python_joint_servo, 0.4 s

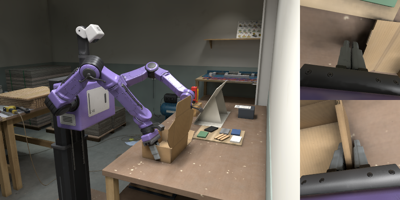R joints 133 5 31 108 87 37 82, 533 -88 28, 41 -2 -91, -5 -100 0, 20. L joints 122 45 34 88 100 72 3, 550 326 29, 0 -5 -100, -2 -100 5, 7. Torso joints 731. Base. Camera 972 -1110 574, -41 88 -23, 91 42 -1
right.servo_j([2.319, 0.086, 0.536, 1.881, 1.519, 0.649, 1.429])
right.gripper.move(0.020)
left.servo_j([2.137, 0.791, 0.601, 1.536, 1.742, 1.248, 0.045])
left.gripper.move(0.007)
torso.move(0.731)
base.move(0.000, 0.000, 0.000)

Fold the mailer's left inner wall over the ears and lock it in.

right.servo_j([2.293, 0.075, 0.520, 1.868, 1.501, 0.628, 1.454])
right.gripper.move(0.021)
left.servo_j([2.082, 0.739, 0.634, 1.446, 1.771, 1.267, -0.035])
left.gripper.move(0.008)
